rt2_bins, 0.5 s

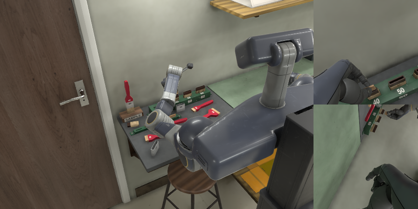R 487 -572 137, 78 -52 -35, 55 84 -1, 49, tips 15 3 124, 15 90 126, 6 44 74, -10 41 66, -21 39 60. L 711 -43 111, 3 -26 -96, -100 -4 -2, 0, tips 15 -40 124, 16 -55 125, 6 -44 66, -10 -42 58, -21 -41 53. Base. Camera -401 527 959, 74 -30 -60, -42 -90 -7

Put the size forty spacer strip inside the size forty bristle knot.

0 128 128 128 128 128 128 124 128 128 128 128 128 128 128 128 128 128 128 128 128 128 128 129 129 127 126 125 139 255 128 128 128 128 128 128 128 128 128 128 128 128 128 128 128 128 128 128
